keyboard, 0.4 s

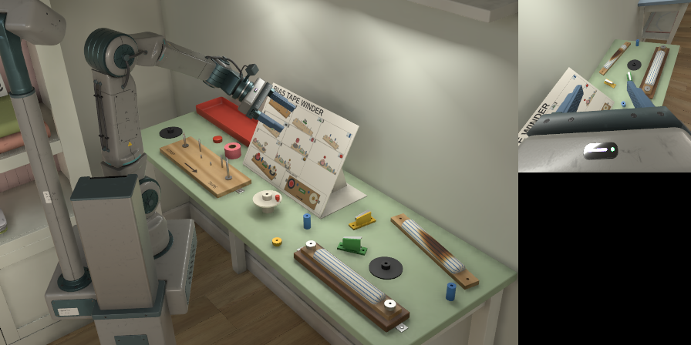R 19 793 1561, 80 55 -22, -38 19 -90, 82. Base. Camera 1141, -3 53 85, 100 6 0

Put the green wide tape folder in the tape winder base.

> d29 f36 s29 i3 e13 j9 x3
